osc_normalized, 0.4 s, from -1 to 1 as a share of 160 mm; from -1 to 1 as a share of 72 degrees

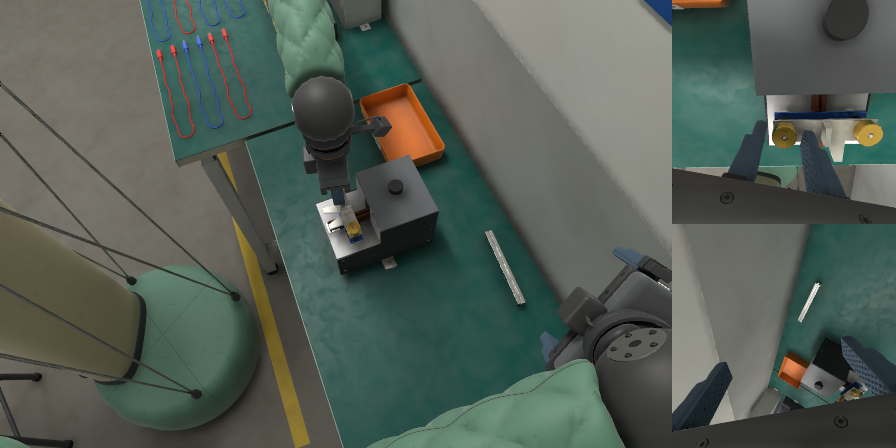R 898 -269 329, 22 56 -80, -61 -56 -56, 110. L 627 29 132, 0 0 -100, 3 -100 0, 35. Base. Camera 666 -416 836, -6 47 -88, 99 -6 -10

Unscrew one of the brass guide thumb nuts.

[0.000, 0.000, 0.000, 0.000, 0.000, 0.000, -1.00, -0.001, 0.003, -0.001, 0.001, 0.001, -0.467, 0.37, 0.000, 0.000, 0.000]
